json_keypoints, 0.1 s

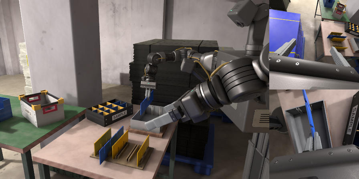R 463 -487 189, 12 34 -93, 94 -33 0, 3. L 464 388 456, 73 -39 -56, -48 -88 -1, 110. Camera 522 887 681, 2 -96 -30, -100 -2 0
{"right": {"points": [448.1, -528.2, 300.9, 451.8, -483.2, 189.1, 473.7, -490.9, 189.1]}, "left": {"points": [376.7, 434.7, 523.5, 433.4, 331.2, 454.8, 495.2, 445.6, 456.6]}}

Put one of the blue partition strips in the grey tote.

{"right": {"points": [448.1, -527.9, 297.4, 453.3, -483.5, 185.6, 472.5, -490.2, 185.7]}, "left": {"points": [376.6, 434.7, 523.5, 433.2, 331.2, 454.9, 495.0, 445.5, 456.6]}}
